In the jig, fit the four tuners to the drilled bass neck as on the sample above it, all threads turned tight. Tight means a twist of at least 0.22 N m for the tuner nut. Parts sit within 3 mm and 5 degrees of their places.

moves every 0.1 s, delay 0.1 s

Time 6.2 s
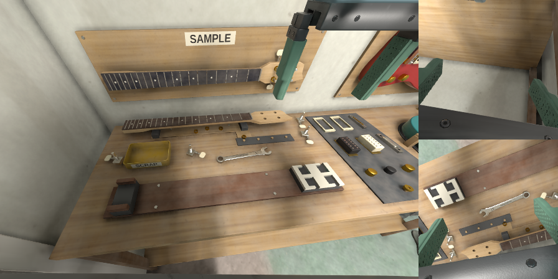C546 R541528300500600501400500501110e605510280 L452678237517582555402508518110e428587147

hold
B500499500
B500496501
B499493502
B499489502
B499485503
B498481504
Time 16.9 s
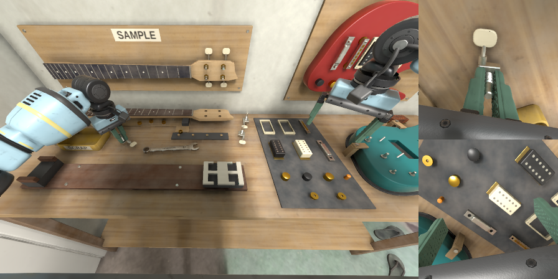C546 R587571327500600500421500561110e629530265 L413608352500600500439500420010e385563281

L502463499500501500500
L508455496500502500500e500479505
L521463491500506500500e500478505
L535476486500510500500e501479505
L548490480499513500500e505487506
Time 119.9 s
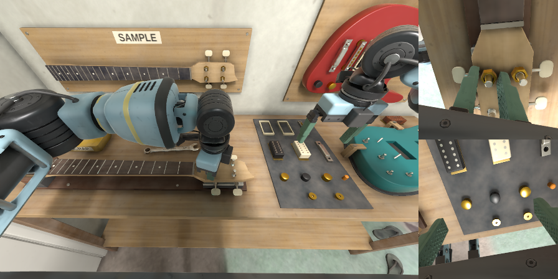C546 R577573320500600500600500498110e630532265 L502597308500600500522500598024e425542301

L500500500500443499500
L500500500500443499500e500499500
L500500500500444500500
L500500500500444500500
L500500500500443500500e500499500
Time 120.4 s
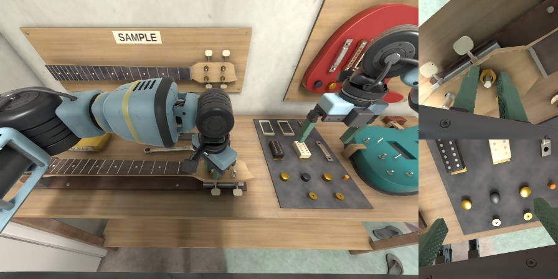C546 R577573320500600500600500498110e630532265 L502597308500600500419500558024e425541301

L500500500500443500500
L500500500500444500500
L500500500500444500500e500498500
L500500500500444500500
L500500500500443499500
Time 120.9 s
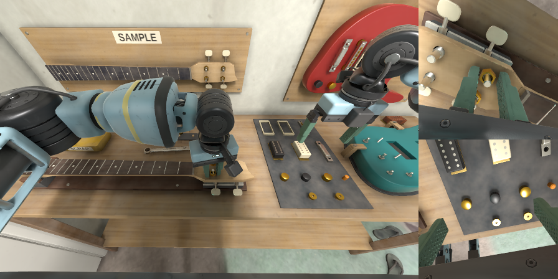C546 R577573320500600500600500498110e630532265 L502597308500600500410500457024e425540301

L500500500501444499476e500499500
L500500500500460500500
L500500499500483500500
hold
hold
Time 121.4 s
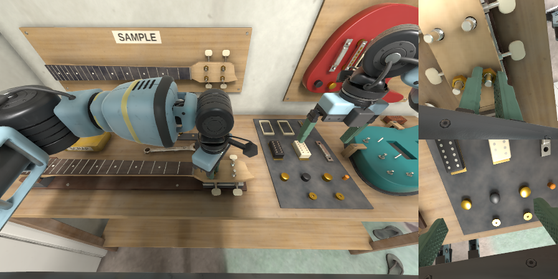C546 R577573320500600500600500498110e630532265 L502597308501600500448501415016e425540300

L500500500500517501500
L500500499500540501500
L499500499499553500500e501499500
L499500499499556500500
L499500499500557501500
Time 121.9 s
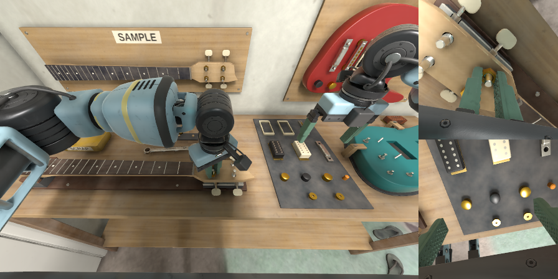C546 R577573320500600500600500498110e630532265 L502597308501600500405500469016e425540300

L500500500500557501500
L500500500500557501500e501499500
L499500499500557500500
L499500500500556501500
L499500500500556501500e501499500
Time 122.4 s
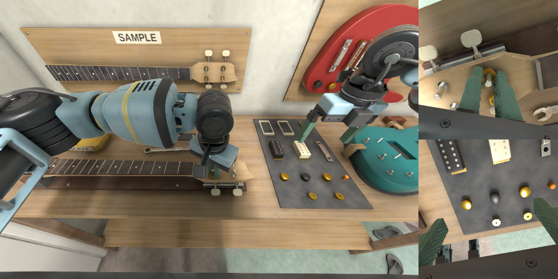C546 R577573320500600500600500498110e630532265 L502597308501600500420501560016e425541301

L499500500500557501500
L499500500500557501500
L499500500500557501500
L499500500500556501500e500498500
L499500500500556501500
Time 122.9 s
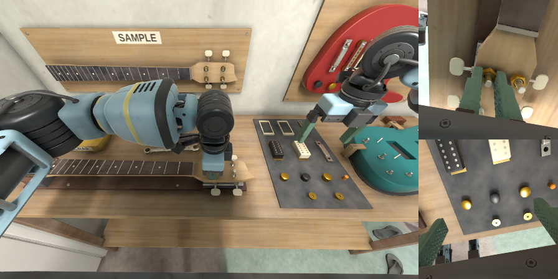C546 R577574320500600500600500498110e630532265 L502597308500600500514500599016e425542301

L499500500501556501500
L499500500501557500500e500499500
L499500501500557500500
L499500501500557501500
L499500501501556501500e500499500
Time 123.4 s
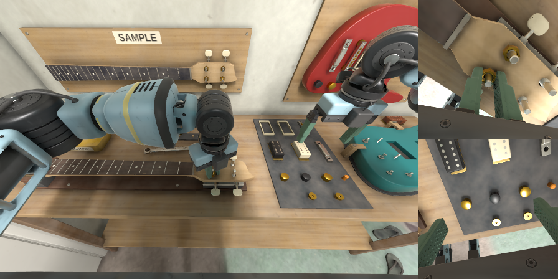C546 R577574320500600500600500498110e630532265 L502597308500600500597500525016e425542301

L499500501501556500500
L499500500500556500500
L500500500500556501500e500499500
L500500500500557501500
L500500500500557500500
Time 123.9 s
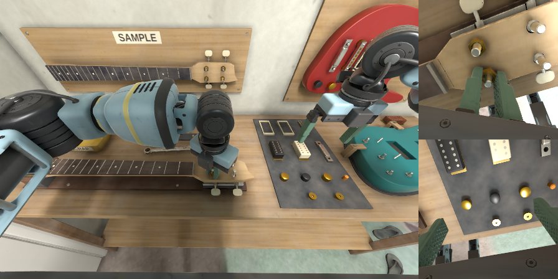C546 R577573320500600500600500498110e630532265 L502597308500600500577500436016e425542301

L500500500500544500500
L500500500500521500500e500497500
hold
hold
L500500500500500500510
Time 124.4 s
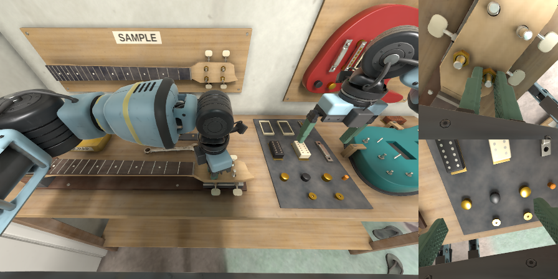C546 R577574320500600500600500498110e630532265 L502597308500600500536500407016e425542301

L500500500500500500508
hold
hold
L500500500500496500500
L500500500500476500500
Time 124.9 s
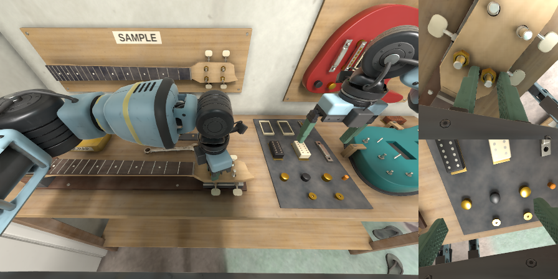C546 R577574320500600500600500498110e630532265 L502597308500600500536500407024e425542301

L500500500500455500500
L500500500500446500500e500499500
L500500500500444500500
L500499500500444500500
L500500500500443500500e500498500
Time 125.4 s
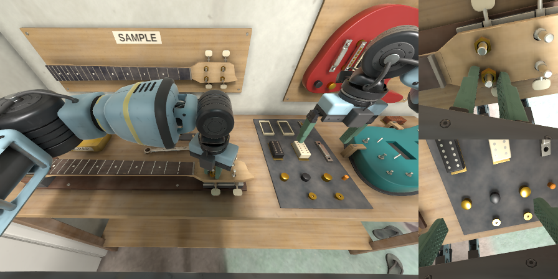C546 R577574320500600500600500498110e630532265 L502597308500600500595500468024e425542301

L500500500501443500500
L500500500501443500500
L500500500500443499500
L500500500500444499500e500498500
L500500500500443500500
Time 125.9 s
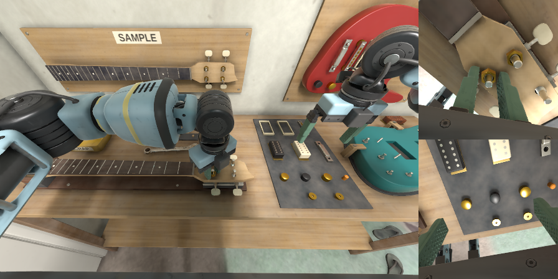C546 R577574320500600500600500498110e630532265 L502597308500600500567500574024e425542301

L500500500500443500500
L500500500500444500500e500499500
L500500500500443500500
L500500500500444499500
L500500500500444499500e500499500
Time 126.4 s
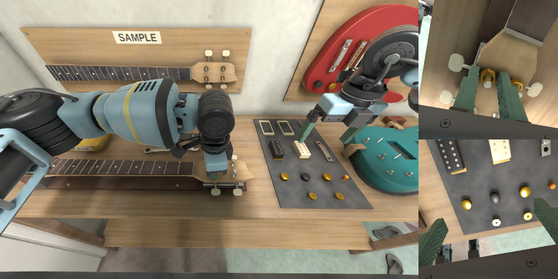C546 R577573320500600500600500498110e630532265 L502597308500600500467500594024e425542301

L500500500500443500500
L500500500500443500500
L500500500500444499500e500498500
L500500500500444499500
L500500500500443500500
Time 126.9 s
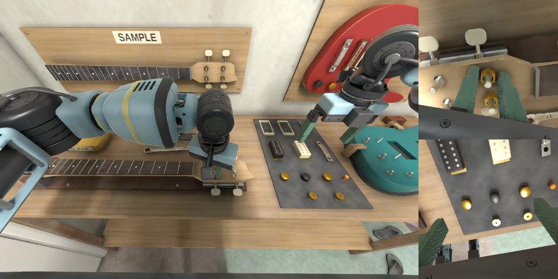C546 R577573320500600500600500498110e630532265 L502597308500600500404500527024e425541301

L500500500500443500500e501499500
L500500500500444500500
L500500500500444500500
L500500500500445499476e500498500
L500500500500462499500
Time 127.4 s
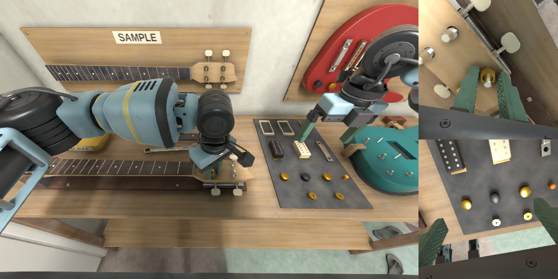C546 R577573320500600500600500498110e630532265 L502597308500600500437500422018e425540301

L500500500500485500500
hold
L500500500500502500500
L500500500500519500500
L500500500500541500500
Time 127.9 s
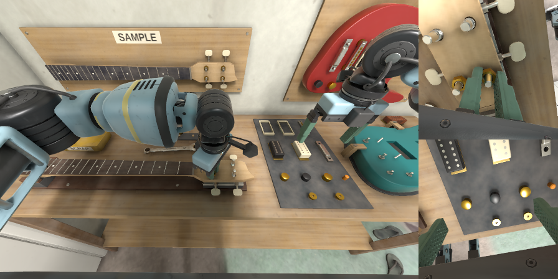C546 R577573320500600500600500498110e630532265 L502597308500600500438500421016e425540301

L500500500500554500500e501500500
L499500500500556500500
L499500500500557500500
L499500500500557501500e501500500
L499500500500556501500
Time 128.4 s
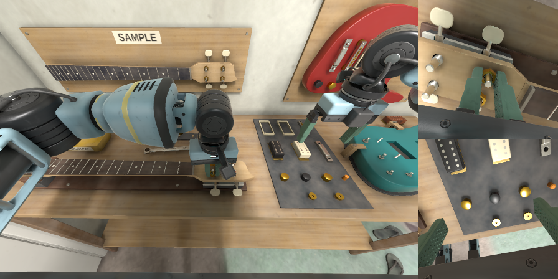C546 R577573320500600500600500498110e630532265 L502597308501600500400501503016e425541301

L499500500500556501500
L499500500500557501500e500499500
L499500500500557501500
L499500500500556501500
L499500500500557501500e500499500
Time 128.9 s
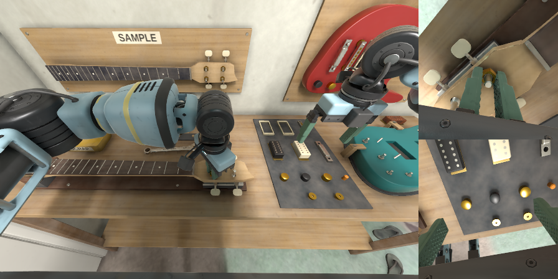C546 R577574320500600500600500498110e630532265 L502597308500600500464500593016e425542301

L499500500500556501500
L499500500500556501500
L499500500500557500500e500499500
L499500500500557500500
L499500500501557501500
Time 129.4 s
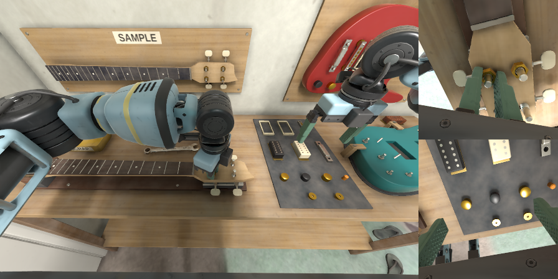C546 R577574320500600500600500498110e630532265 L502597308500600499564500577016e425542301

L499500500501557501500
L499500500500557500500e500498500
L499500500500556500500
L499500500500556501500
L499500500500556501500e500499500
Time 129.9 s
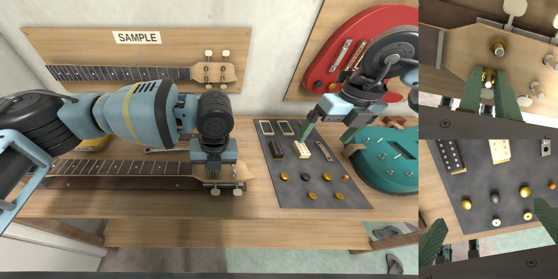C546 R577573320500600500600500498110e630532265 L502597308500600500600500492016e425542301

L499500500500557500500
L499500500500557500500
L499500500500556501510e500499500
L500500500500541501508
L500500500500519500500
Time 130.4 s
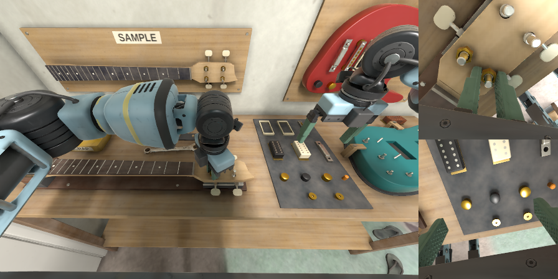C546 R577573320500600500600500498110e630532265 L502598308500600500544500410025e425542301

hold
hold
L500500500500485500500
L500500500500462500500
L500500500500447500500e500498500
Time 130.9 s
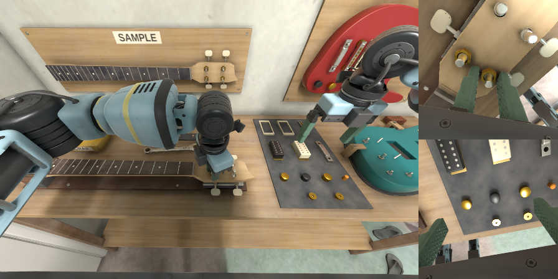C546 R577573320500600500600500498110e630532265 L502598308500600500551500414024e425543301

L500500500500443500500
L500500500500442500500
L500500500500442500500e500499500
L500500500500442500500
L500500500501443500500
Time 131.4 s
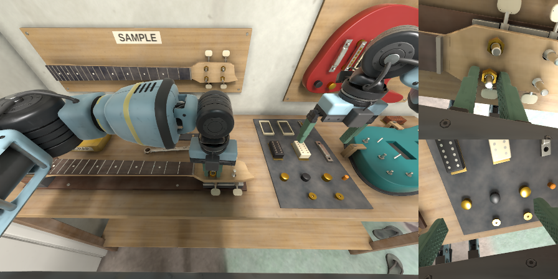C546 R577573320500600500600500498110e630532265 L502597308500600500600500504024e425542301

L500500500501444500500e500498500
L500500500500443499500
L500500500500442499500
L500500500500442500500e501498500
L500500500500442500500
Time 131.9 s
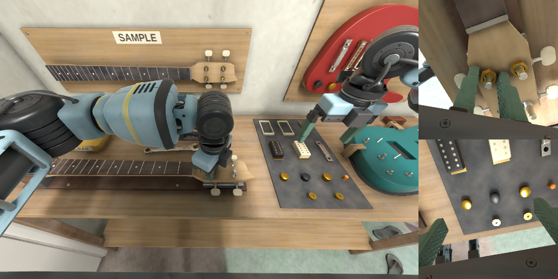C546 R577574320500600500600500498110e630532265 L502598308500600500535500594024e425542301

L500500500500443500500
L500500500500443500500e500499500
L500500500500442499500
L500500500500443499500
L500500500500443500500e500498500
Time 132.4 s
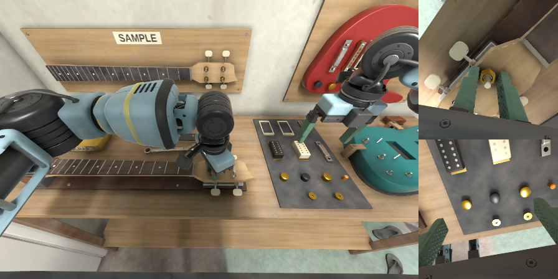C546 R577574320500600500600500498110e630532266 L502598308500600500442500581024e425542301

L500500500500443500500
L500500500500443500500
L500500500500458499500
L500500500500481499500
L500500500500495500500
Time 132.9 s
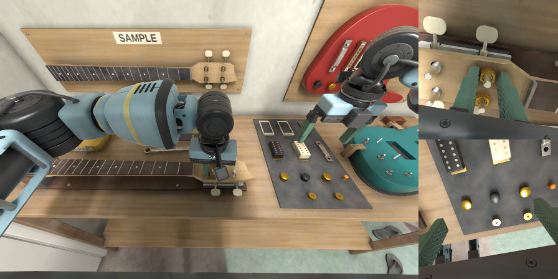C546 R577574320500600500600500498110e630532265 L502598308500600500400500504024e425542301

hold
L500500500500501500476
Le500496500
L500500500500500500500
hold
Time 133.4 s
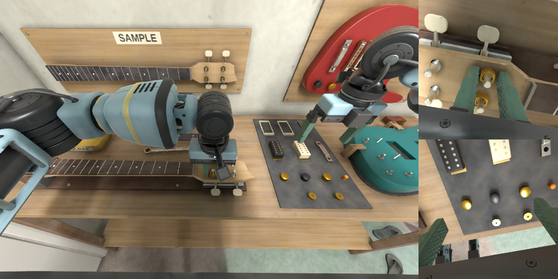C546 R577574320500600500600500498110e630532265 L502598308500600500400500503024e425542301

hold
hold
hold
hold
hold
L499500500500514500500
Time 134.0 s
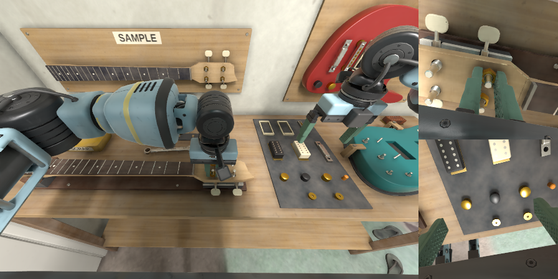C546 R577574320500600500600500498110e630532265 L502598308500600500400500502016e425541301

L499500500500535500500
L499500500500548501500
L499500500500551501500e500499500
L499500500500552501500
L499500500500551501500
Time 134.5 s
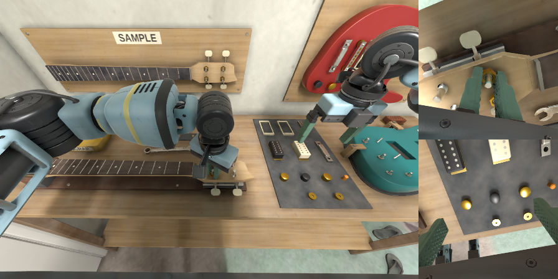C546 R577574320500600500600500498110e630532265 L502598308500600500421500561016e425542301

L499500500500552501500e500499500
L499500500500552501500
L499500500500552501500
L499500500500552501500
L499500500500552501500e500498500
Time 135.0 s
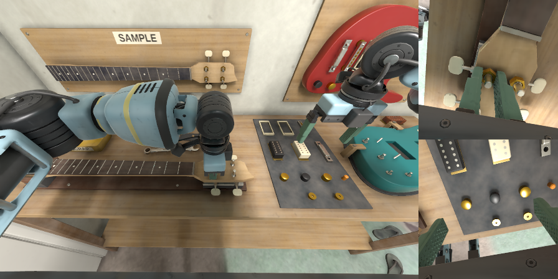C546 R577574320500600500600500498110e630532265 L502598308500600500506500600016e425543301

L499500500500553501500
L499500500500553501500
L499500500500552501500e500499500
L499500500500548501500
L499500500500543501500
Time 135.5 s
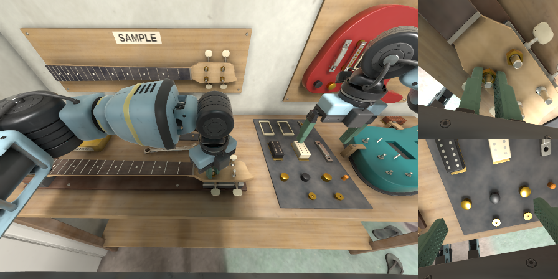C546 R577574320500600500600500498110e630532265 L502598308500600500587500550016e425543301

L499500500500538500500
L499500500500532500500
L499500500500525500500e500497500
L499500500500520500500
L499500500500514500500
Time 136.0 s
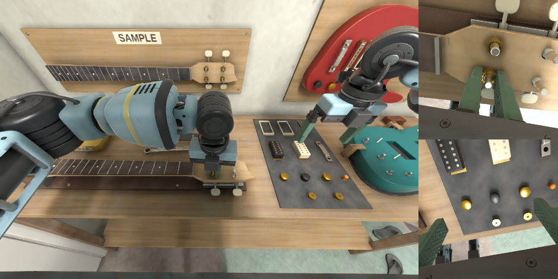C546 R577574320500600500600500498110e630532265 L502598308500600500599500484016e425542301

L499500500500508501500
L499500500500505501500
L499500500500504500500
L499500500500504500500
L499500500500504500500
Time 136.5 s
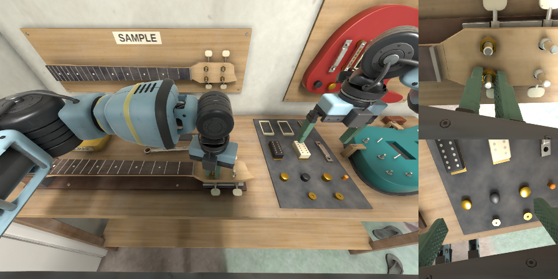C546 R577574320500600500600500498110e630532265 L502598308500600500596500473016e425543301

hold
hold
L499500500500502501510
L499500500500502501508
L500500500500501500500
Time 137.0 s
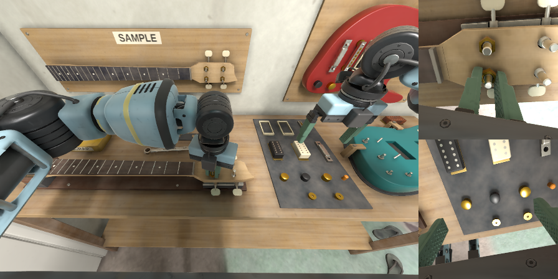C546 R577574320500600500600500498110e630532265 L502598308500600500595500470023e425543301

hold
L501498499
L500489499
L499481500
L497477503501497500500
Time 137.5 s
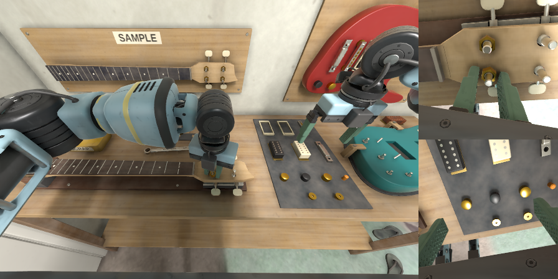C546 R577574320500600500600500498110e630532265 L502595308500600500595500469024e425540301

L493480506501492500504
L485488512500484499500
L476497519501476499505e479497496
L469501524501468499500e473498494
L465500527501464499504e470497492
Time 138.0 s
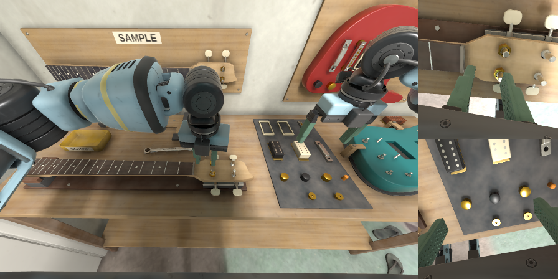C546 R577574320500600500600500498110e630532265 L495588313501600501600500492033e419537299

L464500528502463498500
L464500528502462498505
L464501528501463498500
L463500528501463498504
L464501528501463497500e480500491
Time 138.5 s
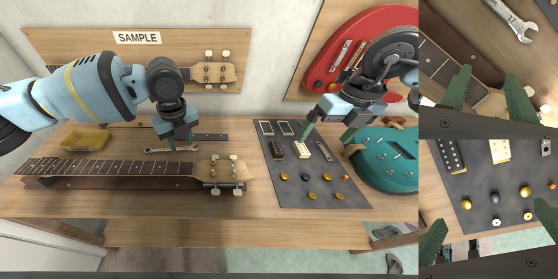C546 R577574320500600500600500498110e630532265 L474588330502600505577495564046e402538294

L464500528501462497505e482499491
L464500528501463497500e485499492
L464500528501463497504
L463501528501462496500
L464500528501463496505
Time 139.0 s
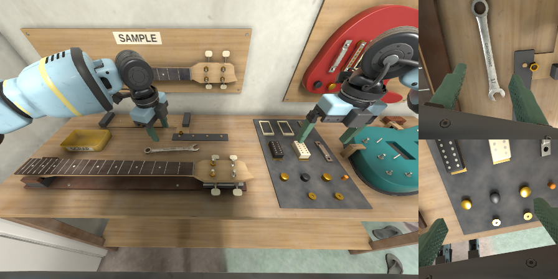C546 R577574320500600500600500498110e630533266 L454589345503600508515492598055e394539290

L464501528501463496500
L464500528501463495500
L464500528501463495500e496499497
L464501528500463495500
L465506528500464495500
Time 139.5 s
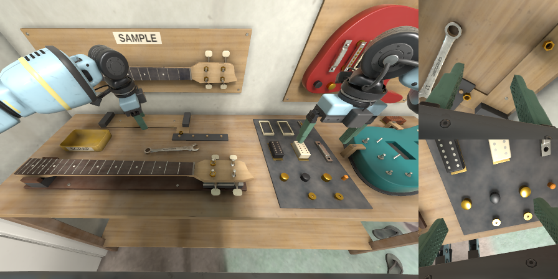C546 R577574320500600500600500498110e630533265 L436589359505599512453492588060e391540288

L466513528501465495500
L470519524501469495500
L474523520500474496500
L482520514500482497500
L490514509501489498500
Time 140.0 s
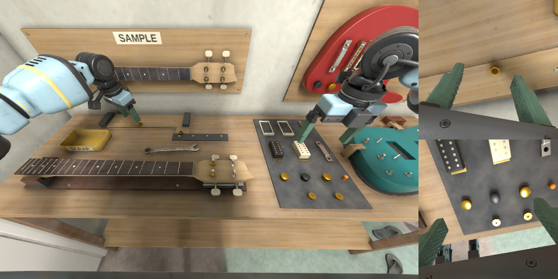C546 R577574320500600500600500498110e630533265 L417598373506599515409500541060e396545291

hold
L499502501500499500500
hold
hold
Re500506502 L504504504500494500479e503506503
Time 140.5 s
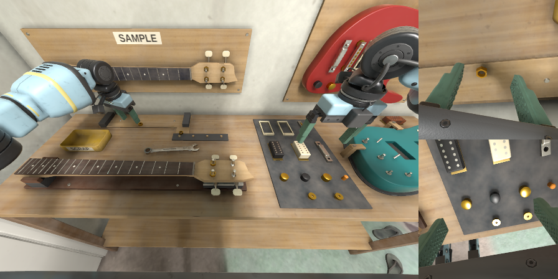C546 R577574320500600500600500498110e630533266 L415601375506599515406501535060e396546291

L507510508501487501468
L509515511500484501500
L509514513501484500500
L506520509500490500500
L502518506
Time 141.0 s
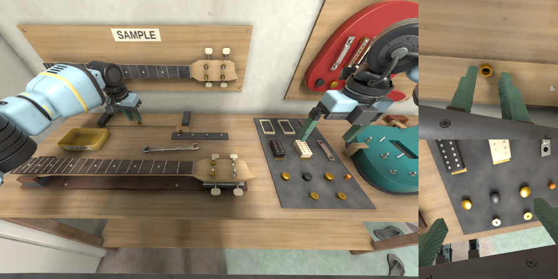C546 R577571319500600500600500498110e630532265 L419605379502599517401500512028e404548294

L500513503
L500508501
hold
hold
hold
